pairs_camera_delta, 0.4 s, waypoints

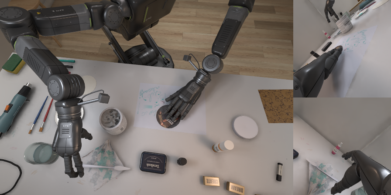R -198 180 488, 4 69 73, -3 73 -68, 96, tips 16 -12 123, 24 106 124, 7 106 126, -10 40 66, -21 39 59. L 151 30 709, -13 56 82, 68 -55 49, 30, tips 56 -104 75, 27 -144 97, 5 -153 102, -18 -145 97, -40 -123 85. Camera 1381, -4 -40 -91

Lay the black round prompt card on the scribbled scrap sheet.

R: position x=+56 y=-65 z=-9 rotation rx=+6.8 ry=+2.5 rz=+3.7 thumb thumb_x=+0 thumb_y=+0 thumb_z=+0 index index_x=-1 index_y=-1 index_z=+0 middle middle_x=+0 middle_y=+0 middle_z=+0 ring ring_x=+0 ring_y=+0 ring_z=+0 little little_x=+0 little_y=+1 little_z=+0 | L: position x=-8 y=+16 z=-4 rotation rx=+0.6 ry=+0.4 rz=-0.1 grip=-2 thumb thumb_x=+0 thumb_y=+0 thumb_z=+0 index index_x=+0 index_y=+0 index_z=-1 middle middle_x=+0 middle_y=+4 middle_z=+5 ring ring_x=+0 ring_y=+0 ring_z=+0 little little_x=+0 little_y=+0 little_z=+0
